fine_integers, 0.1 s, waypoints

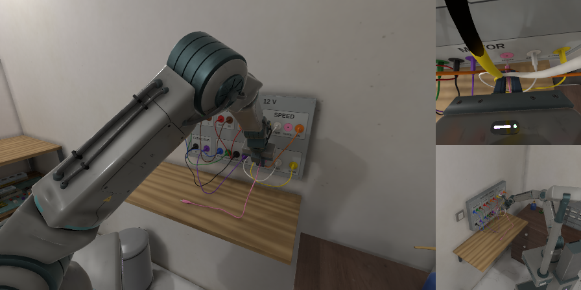R 693 265 154, 47 38 -79, 62 -79 -1, 10. Base. Camera 212 -313 487, 42 84 -34, 90 -44 2
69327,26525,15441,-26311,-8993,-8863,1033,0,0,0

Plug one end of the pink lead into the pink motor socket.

69432,26534,15722,-26430,-8777,-8903,0,-16,1,-1
